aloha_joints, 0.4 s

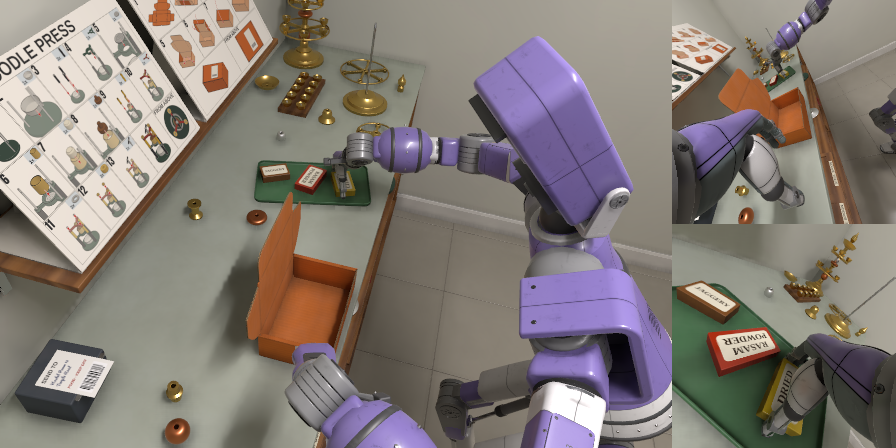R joints 63 55 -40 81 25 -80 83, 544 -478 20, 0 0 -100, 44 -90 0, 89, tips 15 -4 125, 21 102 126, 4 97 126, -13 97 122. L joints 87 85 -55 119 113 -66 -42, 400 268 208, 0 0 -100, -34 94 0, 75, tips 15 -2 124, 21 -92 125, 4 -91 125, -13 -92 122. Torso joints 410. Base. Camera 326 689 1000, 13 -71 -69, -96 -26 8
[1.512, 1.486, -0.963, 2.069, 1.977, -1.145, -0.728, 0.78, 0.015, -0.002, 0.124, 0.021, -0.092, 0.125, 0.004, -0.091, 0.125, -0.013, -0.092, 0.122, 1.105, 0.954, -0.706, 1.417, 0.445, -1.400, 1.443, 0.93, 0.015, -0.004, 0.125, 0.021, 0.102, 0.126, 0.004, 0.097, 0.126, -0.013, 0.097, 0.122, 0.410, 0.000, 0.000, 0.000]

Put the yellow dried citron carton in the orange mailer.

[1.511, 1.485, -0.964, 2.068, 1.977, -1.144, -0.729, 0.78, 0.015, -0.002, 0.124, 0.021, -0.092, 0.125, 0.004, -0.092, 0.125, -0.013, -0.092, 0.122, 1.175, 1.033, -0.682, 1.598, 0.527, -1.558, 1.408, 0.75, 0.016, 0.011, 0.126, 0.021, 0.095, 0.127, 0.004, 0.095, 0.126, -0.013, 0.095, 0.122, 0.411, 0.000, 0.000, 0.000]
